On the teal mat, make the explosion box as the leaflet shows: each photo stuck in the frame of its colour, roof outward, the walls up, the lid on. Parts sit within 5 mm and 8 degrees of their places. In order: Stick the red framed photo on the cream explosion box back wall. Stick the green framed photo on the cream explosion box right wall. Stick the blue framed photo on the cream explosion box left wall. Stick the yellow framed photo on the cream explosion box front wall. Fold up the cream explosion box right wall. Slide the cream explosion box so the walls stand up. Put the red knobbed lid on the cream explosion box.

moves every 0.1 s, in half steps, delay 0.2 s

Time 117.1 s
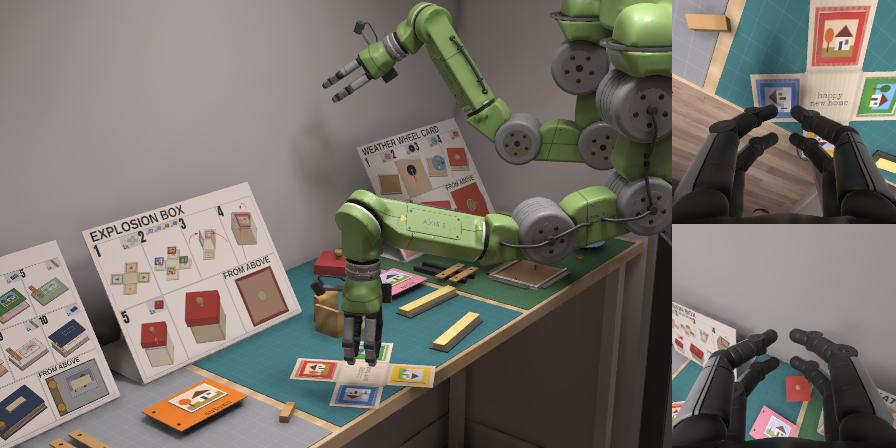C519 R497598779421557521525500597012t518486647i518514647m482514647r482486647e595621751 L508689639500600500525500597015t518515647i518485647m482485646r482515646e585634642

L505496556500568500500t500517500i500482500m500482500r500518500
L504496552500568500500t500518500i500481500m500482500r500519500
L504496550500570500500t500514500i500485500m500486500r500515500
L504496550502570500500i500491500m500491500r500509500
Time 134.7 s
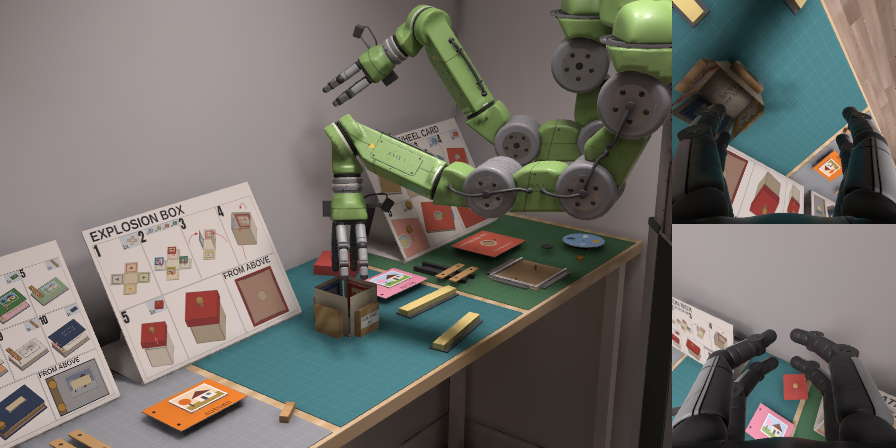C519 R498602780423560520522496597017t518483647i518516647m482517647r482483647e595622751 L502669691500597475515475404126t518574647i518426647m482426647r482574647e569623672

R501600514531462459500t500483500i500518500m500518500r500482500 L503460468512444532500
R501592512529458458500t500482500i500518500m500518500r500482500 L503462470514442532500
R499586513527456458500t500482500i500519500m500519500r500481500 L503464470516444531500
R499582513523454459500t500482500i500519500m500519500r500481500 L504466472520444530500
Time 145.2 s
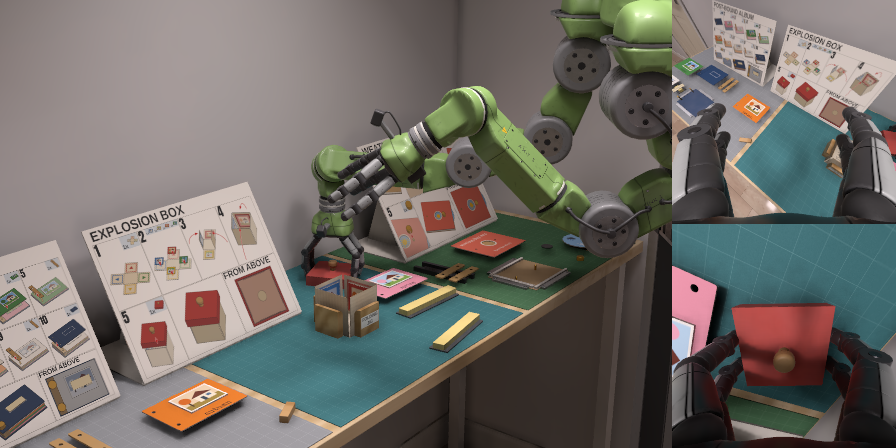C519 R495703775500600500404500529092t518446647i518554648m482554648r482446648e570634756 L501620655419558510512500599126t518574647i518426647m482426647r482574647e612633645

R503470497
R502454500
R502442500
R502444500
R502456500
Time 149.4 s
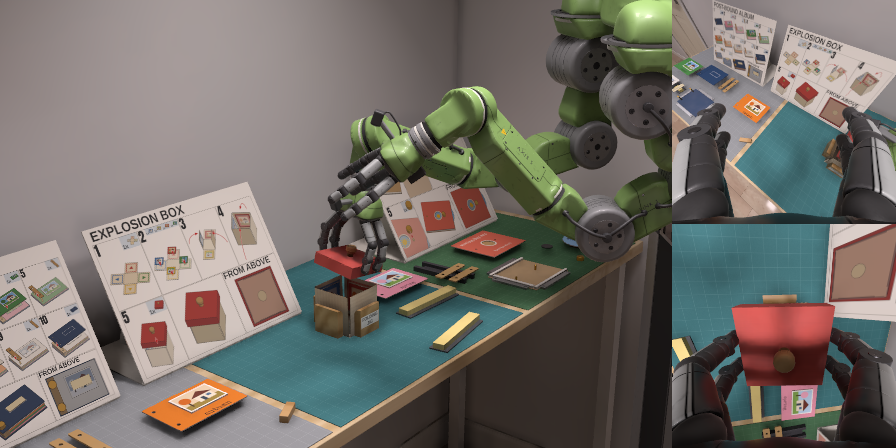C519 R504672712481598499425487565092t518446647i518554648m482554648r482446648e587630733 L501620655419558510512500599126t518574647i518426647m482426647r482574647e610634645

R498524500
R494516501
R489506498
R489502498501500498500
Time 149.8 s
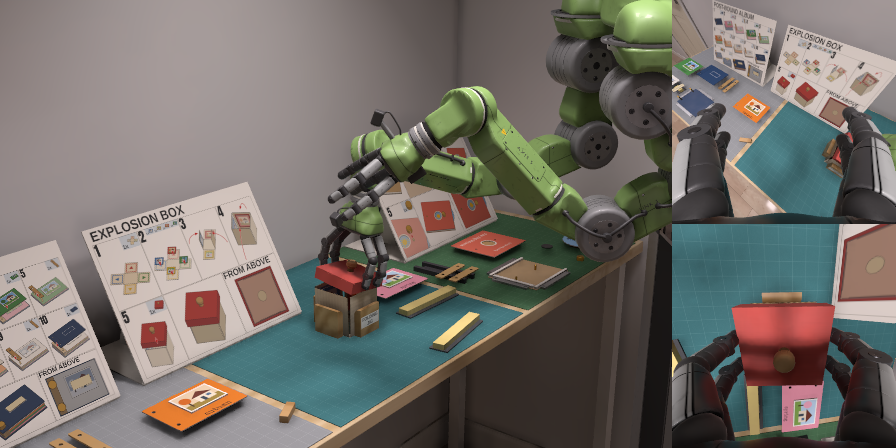C519 R503679712481598498425487565092t518446647i518554648m482554648r482446648e588634733 L501620655419558510512500599126t518574647i518426647m482426647r482574647e610634645

R491500498501500496500
R496502499501500494500
R500504500500500492500
R500502500502500489500
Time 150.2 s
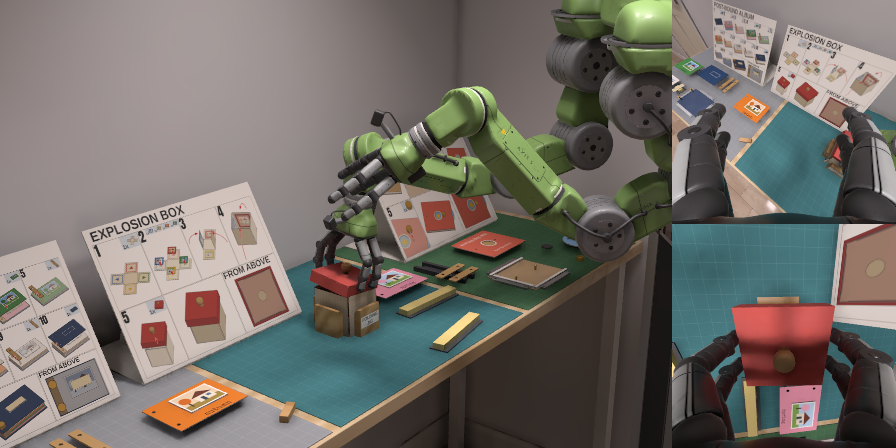C519 R501680711483599499425488565092t518446647i518554648m482554648r482446648e585633732 L501620655419558510512500599126t518574647i518426647m482426647r482574647e610634645

R498502500502500489500
R498502500500500492500
R498502500500500492500
R500502500502500489500
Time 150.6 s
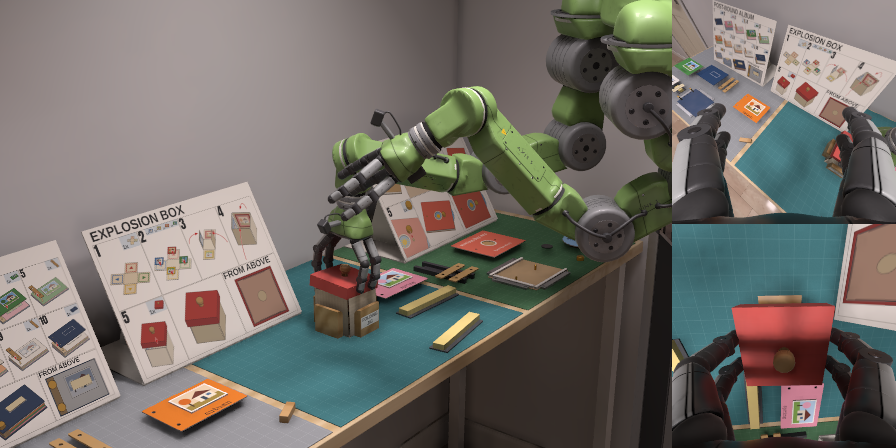C519 R501681711491600500424494564092t518446647i518554648m482554648r482446648e581630731 L501620655419558510512500599126t518574647i518426647m482426647r482574647e610634645

R500504502502500489500
R502504501501500494500
R506508501499500496500
R508514500
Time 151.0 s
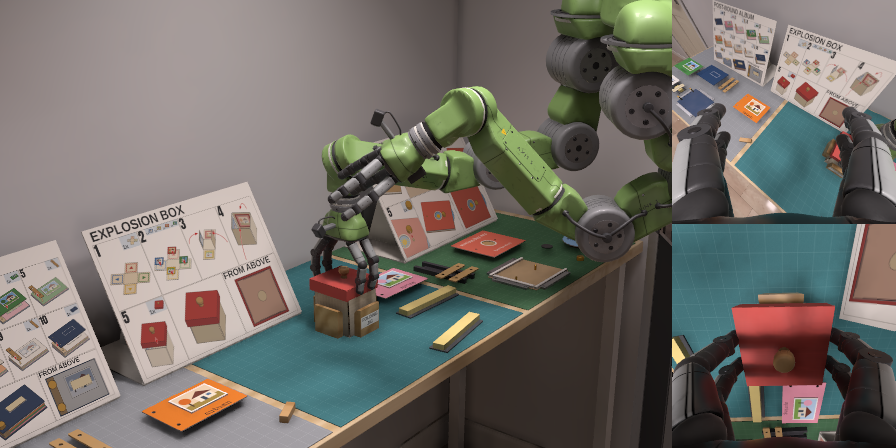C519 R500682711498600500424499564092t518446647i518554648m482554648r482446648e576627730 L501620655419558510512500599126t518574647i518426647m482426647r482574647e610634645

R507518502500500500500
R504518501
hold
hold
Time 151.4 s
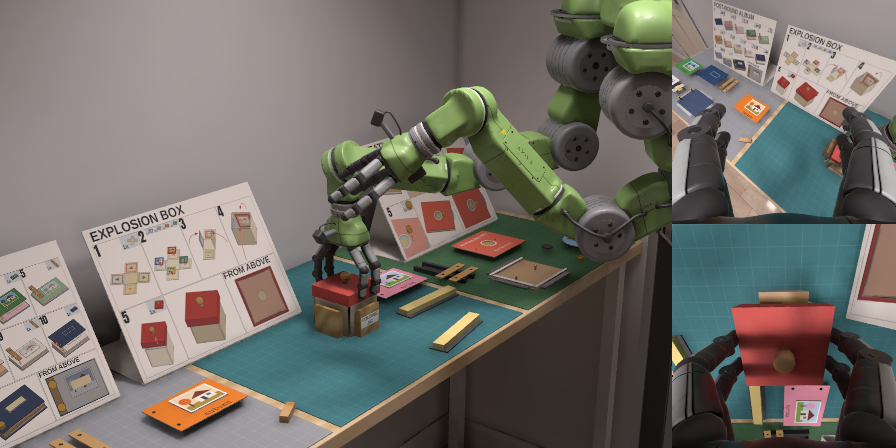C519 R501686711500600500424500564092t518446647i518554647m482554648r482446648e576628731 L501620655419558510512500599126t518574647i518426647m482426647r482574647e610634645

hold
Rt500512501i500483501m500483501r500517501
Rt500504501i500494501m500494501r500506501
R500496502t500499500i500501500m500501500r500499500
R500494502
R502490500t500499500i500501500m500501500r500499500
R502482500t500498500i500501500m500501500r500498500
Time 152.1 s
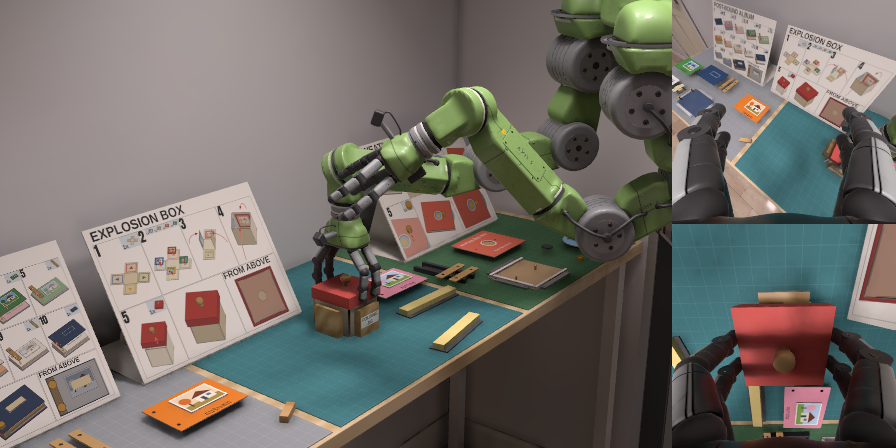C519 R501686711500600500424500564097t518444647i518556647m482556648r482444648e576629731 L501620655419558510512500599126t518574647i518426647m482426647r482574647e610634645

R502468501t500493500i500505500m500505500r500494500
R504456499t500491500i500509500m500509500r500490500
R509450496505500503500t500493499i500507499r500493499
R514444490509500510500m500504499r500498499
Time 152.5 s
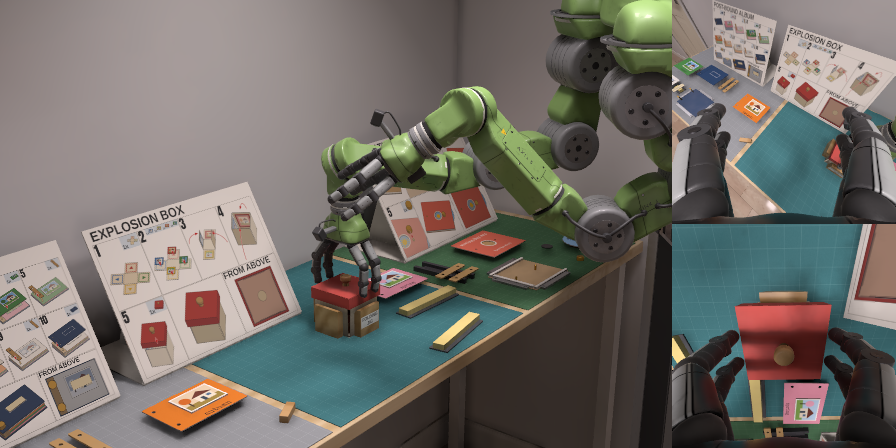C519 R501682711499600500424499564103t518440647i518559647m482559647r482440648e576627731 L501620655419558510512500599126t518574647i518426647m482426647r482574647e610634645

R528434479515500519500
R543426467520500524500
R550426461523500525500r500499500
R548434462522500523500
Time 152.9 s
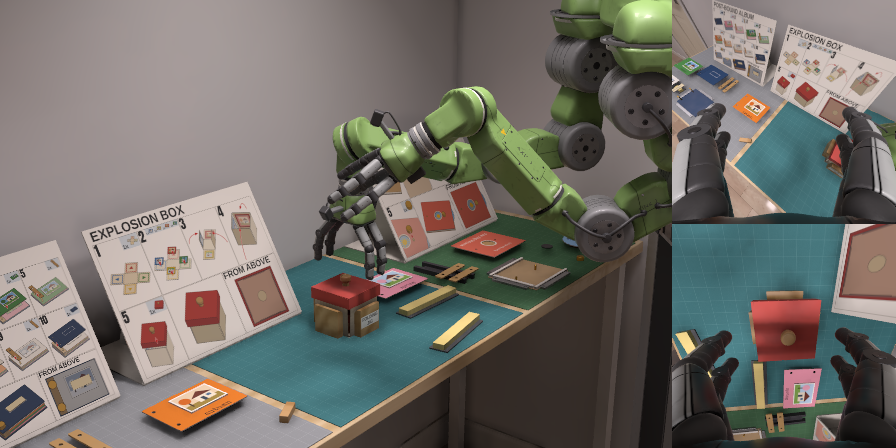C519 R504670709491599506424489564116t518434646i518566647m482566647r482435647e581624729 L501620655419558510512500599126t518574647i518426647m482426647r482574647e610634645

R540450468516500515500
R529466476510500508500t500501500
R516482488
Re497516495
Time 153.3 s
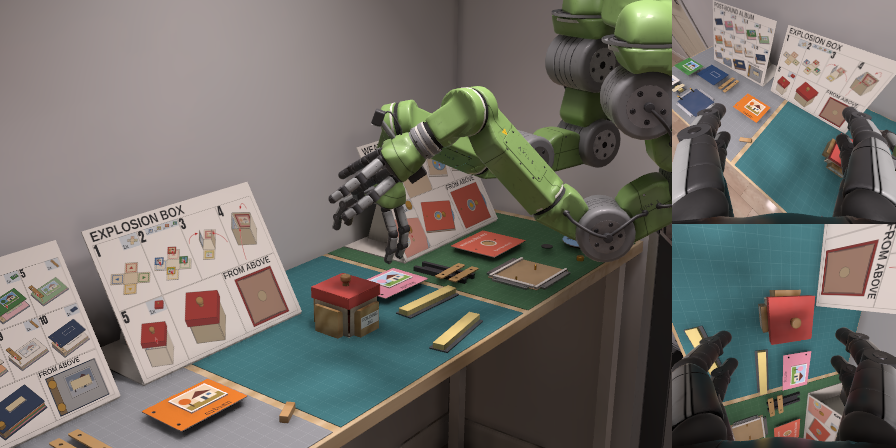C519 R513656701475595520427468561117t518433646i518566646m482566647r482434647e591623725 L501620655419558510512500599126t518574647i518426647m482426647r482574647e610634645

R502500501500500500500
hold
hold
R502498501
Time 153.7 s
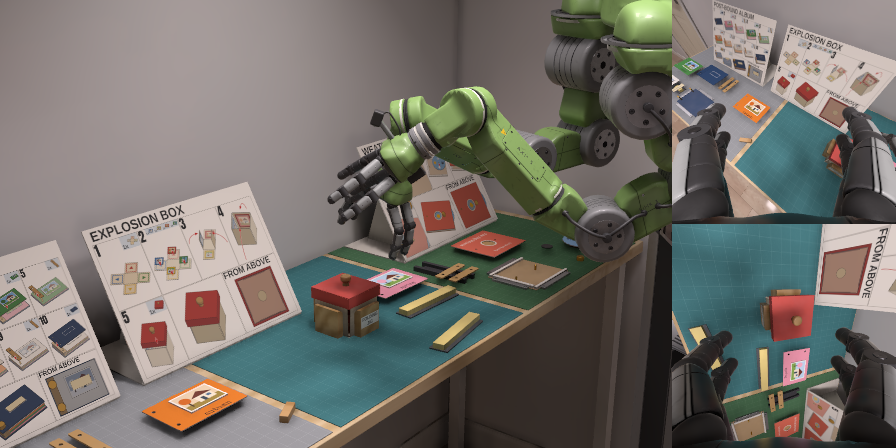C519 R514654700474594522428465560116t518434646i518566646m482566647r482434647e592623724 L501620655419558510512500599126t518574647i518426647m482426647r482574647e610634645

hold
hold
hold
hold
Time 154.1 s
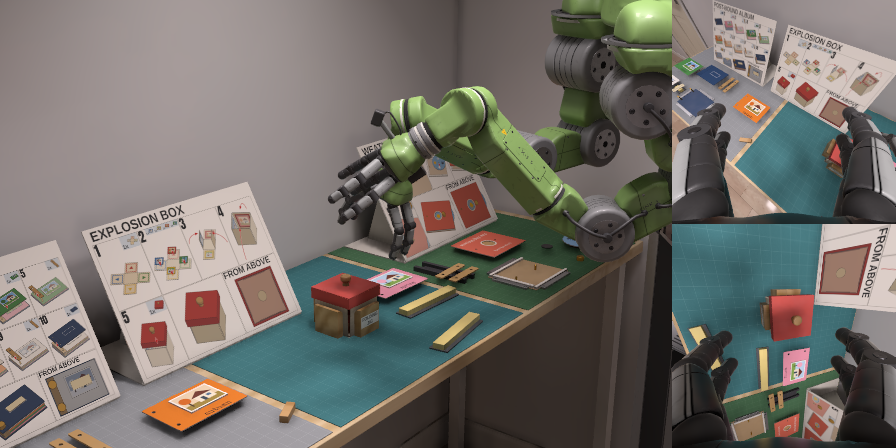C519 R515654700474594523428465560116t518434646i518566646m482566647r482434647e592623724 L501620655419558510512500599126t518574647i518426647m482426647r482574647e610634645

hold
hold
hold
hold
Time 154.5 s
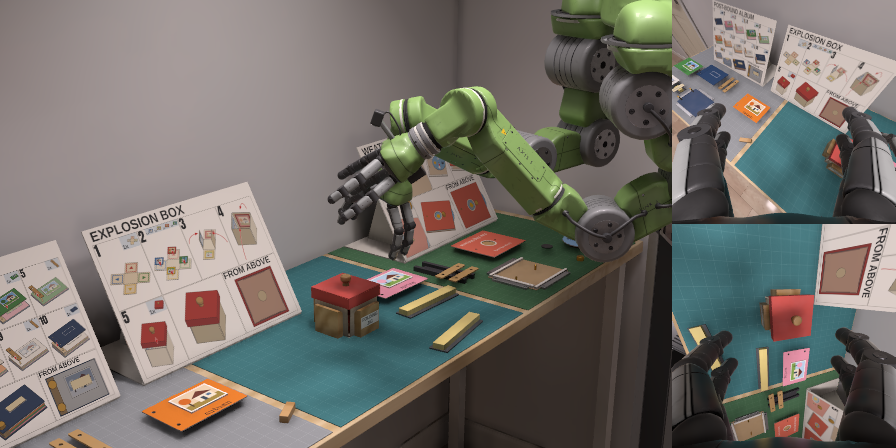C519 R515654700474594523428466560116t518434646i518566646m482566647r482434647e592623724 L501620655419558510512500599126t518574647i518426647m482426647r482574647e610634645

done
